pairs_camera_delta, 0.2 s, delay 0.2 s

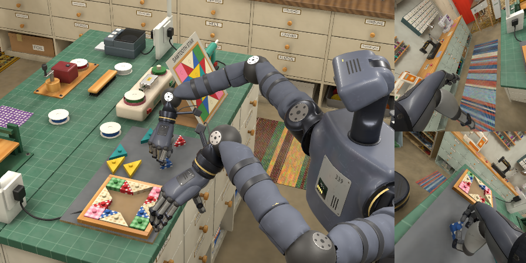R -109 104 1959, -1 83 55, -31 53 -79, 12, tips 17 28 106, 17 66 108, 6 44 74, -10 41 66, -22 39 59. L -44 195 1315, -1 83 56, 94 -19 30, 96, tips 15 12 123, 21 -106 124, 4 -106 125, -13 -107 122, -28 -104 102. Camera 2064, 1 -83 -56

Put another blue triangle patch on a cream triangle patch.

R: position x=+0 y=+7 z=+5 rotation rx=+0.1 ry=+0.0 rz=+0.1 grip=-8 thumb thumb_x=+0 thumb_y=+5 thumb_z=+0 index index_x=+1 index_y=-8 index_z=+0 middle middle_x=+0 middle_y=+0 middle_z=-1 ring ring_x=+0 ring_y=+0 ring_z=+0 little little_x=+0 little_y=+0 little_z=+0 | L: position x=+0 y=+0 z=+0
